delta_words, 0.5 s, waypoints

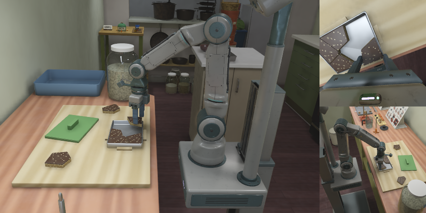R -73 574 1133, 0 100 1, 30 -1 95, 63. Base. Camera 649, 1 41 91, 100 -3 0

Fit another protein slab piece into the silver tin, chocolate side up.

R down 6 close 2 B500500500
